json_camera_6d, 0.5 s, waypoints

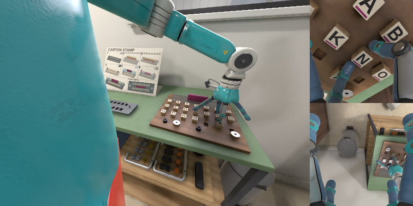R 377 -106 -57, 0 87 50, -50 -43 75, 126, tips 0 -73 123, 72 0 123, 0 72 123, -72 0 123. L 260 51 425, 0 87 50, 38 -46 80, 33, tips 0 23 123, 94 0 111, 0 -23 123, -96 0 108. Base. Head 60 30. Camera 290, 0 -87 -50
{"right": {"position": [0.377, -0.106, -0.057], "rotation": [-0.865, 0.247, -0.436, -0.501, -0.434, 0.749], "gripper": 0.126, "thumb": [0.000, -0.073, 0.123], "index": [0.072, 0.000, 0.123], "middle": [0.000, 0.072, 0.123], "ring": [-0.072, 0.000, 0.123]}, "left": {"position": [0.260, 0.051, 0.425], "rotation": [-0.927, -0.185, 0.327, 0.376, -0.463, 0.802], "gripper": 0.033, "thumb": [0.000, 0.023, 0.123], "index": [0.094, 0.000, 0.111], "middle": [0.000, -0.023, 0.123], "ring": [-0.096, 0.000, 0.108]}, "base": [0.000, 0.000, 0.000], "head": [1.046, 0.524]}

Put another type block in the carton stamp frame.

{"right": {"position": [0.377, -0.106, -0.057], "rotation": [-0.865, 0.247, -0.436, -0.501, -0.434, 0.749], "gripper": 0.126, "thumb": [0.000, -0.073, 0.123], "index": [0.072, 0.000, 0.123], "middle": [0.000, 0.072, 0.123], "ring": [-0.072, 0.000, 0.123]}, "left": {"position": [0.260, 0.051, 0.425], "rotation": [-0.927, -0.185, 0.327, 0.376, -0.463, 0.802], "gripper": 0.022, "thumb": [0.000, 0.017, 0.123], "index": [0.097, 0.000, 0.108], "middle": [0.000, -0.017, 0.123], "ring": [-0.098, 0.000, 0.106]}, "base": [0.000, 0.000, 0.000], "head": [1.045, 0.524]}
